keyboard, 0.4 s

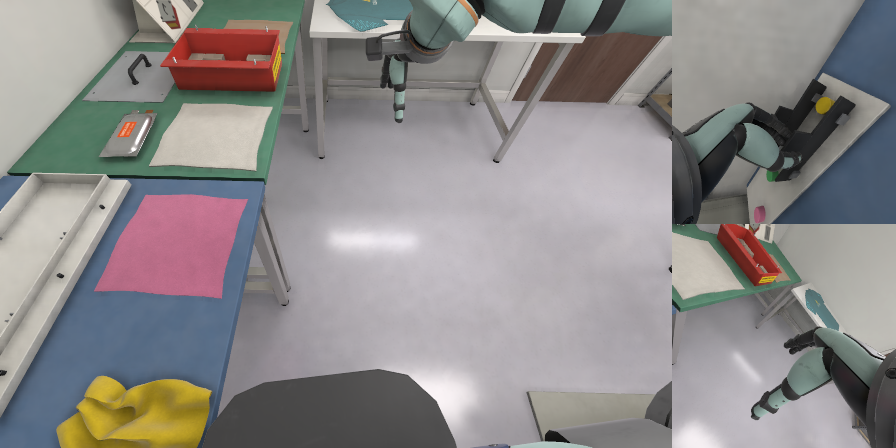R 98 284 457, 0 100 0, -10 0 99, 81, tips 13 -10 103, 18 89 104, 3 89 105. L -783 509 -200, 0 97 -26, 100 0 -1, 20, tips 13 -23 105, 18 -55 105, 4 -56 105. Base. Camera 578, 1 82 57, 100 -1 0

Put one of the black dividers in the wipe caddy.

L> f9 x14 thumb 0 -5 0 index 0 6 0 middle 0 5 0
